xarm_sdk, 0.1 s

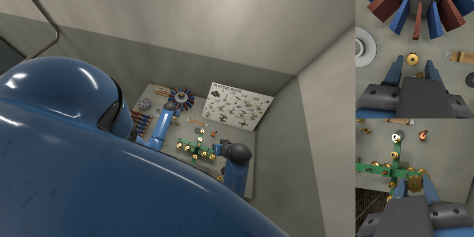R 346 -45 1115, 29 18 -94, 55 -84 1, 36. L 479 332 912, 35 7 -93, 21 -98 0, 50. Base. Camera 86 37 1751, 39 27 -88, 56 -83 0
right.set_servo_cartesian([346.0, -44.6, 1115.5, 179.4, -20.0, 33.5])
right.set_gripper_position(327)
left.set_servo_cartesian([479.3, 331.6, 912.4, 180.0, -20.8, 12.0])
left.set_gripper_position(451)
base.move(0.0, 0.0, 0.0)

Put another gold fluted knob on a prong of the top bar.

right.set_servo_cartesian([341.6, -16.6, 1101.2, 179.9, -20.0, 36.3])
right.set_gripper_position(218)
left.set_servo_cartesian([482.6, 336.0, 902.1, 179.8, -20.4, 15.5])
base.move(-0.1, 0.1, 0.0)
